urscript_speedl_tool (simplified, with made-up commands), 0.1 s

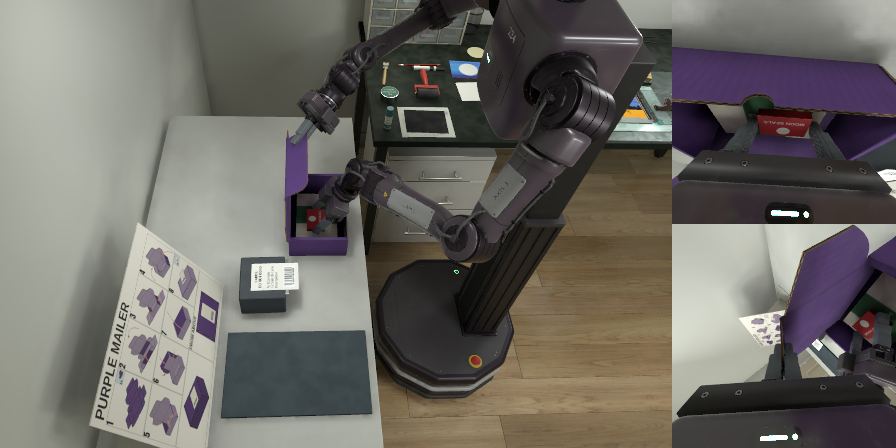R -49 919 970, -55 41 -73, 57 82 2, 2. L 10 1113 881, -50 86 -2, 3 0 -100, 73. Base. Camera 1157, 4 79 61, 100 -5 0

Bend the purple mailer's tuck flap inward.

right: speedl(in_tool([-0.003, 0.000, -0.002, 0.00, 0.00, 0.00]), a=5)
right: rq_move(171)
left: speedl(in_tool([-0.001, 0.006, 0.003, 0.00, 0.00, 0.00]), a=5)
left: rq_move(54)
set_base([0.000, 0.000, 0.00])
